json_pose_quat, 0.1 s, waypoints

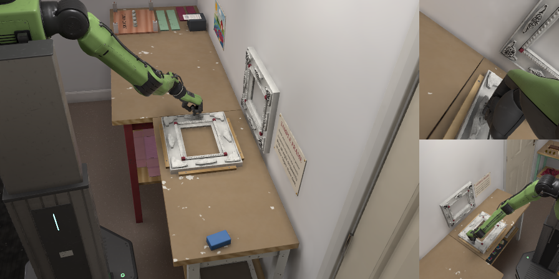R 307 -618 49, -1 -4 -100, -12 -99 4, 0, tips 22 45 81, 17 47 124, 6 43 75, -10 40 66. Base. Camera -1166 -223 1171, 73 -24 -64, -28 -96 3
{"arm": {"position": [0.307, -0.618, 0.049], "rotation": [0.022, 0.998, -0.058, -0.003], "gripper": 0.000, "thumb": [0.022, 0.045, 0.081], "index": [0.017, 0.047, 0.124], "middle": [0.006, 0.043, 0.075], "ring": [-0.010, 0.040, 0.066]}, "base": [0.000, 0.000, 0.000]}

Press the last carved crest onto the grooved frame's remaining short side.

{"arm": {"position": [0.306, -0.616, 0.043], "rotation": [0.020, 0.998, -0.056, -0.001], "index": [0.017, 0.047, 0.125], "middle": [0.006, 0.043, 0.074]}}
